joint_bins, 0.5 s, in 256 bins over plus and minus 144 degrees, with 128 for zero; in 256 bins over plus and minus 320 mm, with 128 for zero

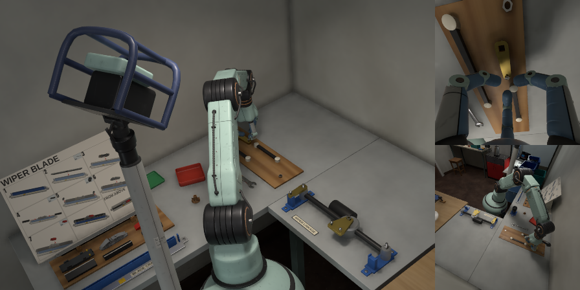R joints 31 35 74 7 61 84, 498 -304 46, 1 0 -100, -47 -89 0, 24, tips 0 -20 133, 18 10 133, -17 10 132. Torso joints 148. Base. Camera -1026 301 1227, 77 -24 -59, -39 -91 -13

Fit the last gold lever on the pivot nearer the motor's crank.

128 129 129 128 126 128 43 128 128 128 128 128 128 128 128 128 128 128 128 128
